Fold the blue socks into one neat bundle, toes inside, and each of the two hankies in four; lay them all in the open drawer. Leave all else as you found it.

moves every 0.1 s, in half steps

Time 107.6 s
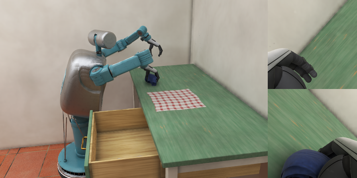C522 R527659685499600500600501509021t516529622i521562623m504568624e511594612 L538620734500600500400500502046t515484624i521423625m504423625e464606775

Ri500493499m500494500
R500502500t500507499i500493499m500494500
Rt500507499i500494499m500495500
R500502500t501507498i499493498m500495499
Rt501508498i499493498m500495499
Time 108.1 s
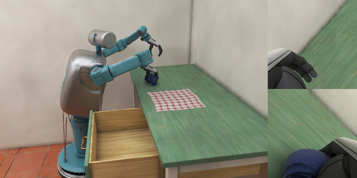C522 R527660685499600500600501509008t516535622i521556623m504560624e511594612 L538620734500600500400500502046t515484624i521423625m504423625e464606775

Rt501508498i499493499
R500504500i500493499m500496500
Rt501509497i500492498
Rt501510497m500496499
Ri500492498m500496499
R498504500
Rt501511497i499492497
Rt501512497i499491497m500496499
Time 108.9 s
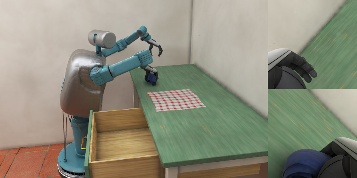C522 R527659685500600500600500509005t516534623i521553624m504556624e511594612 L538620734500600500400500502046t515484624i521423625m504423625e464606775

hold
hold
Rt501513496i500490497m500496499
R500498500
R500486500t501514496
